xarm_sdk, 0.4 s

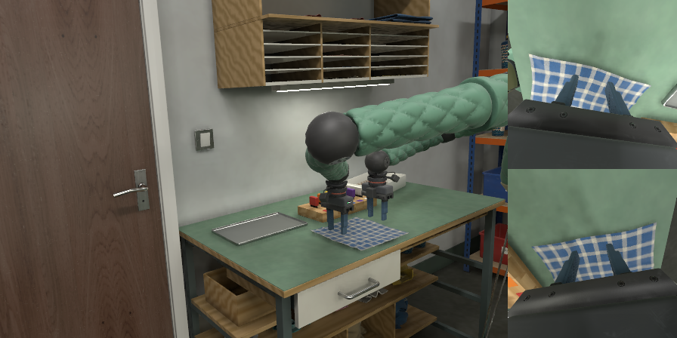R 554 211 845, 0 0 -100, -100 -1 0, 50. L 553 424 845, 0 0 -100, 100 1 0, 50. Base. Camera -427 1423 1346, 81 -55 -19, -57 -82 -6
right.set_servo_cartesian([554.2, 211.2, 844.9, 179.8, -0.2, -89.2])
right.set_gripper_position(390)
left.set_servo_cartesian([553.3, 423.8, 845.1, 179.9, 0.2, 90.8])
left.set_gripper_position(390)
base.move(0.0, 0.0, 0.0)

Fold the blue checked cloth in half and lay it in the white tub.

right.set_servo_cartesian([554.5, 209.0, 844.5, 179.9, -0.2, -89.1])
left.set_servo_cartesian([553.4, 422.0, 845.7, 179.8, 0.2, 90.9])
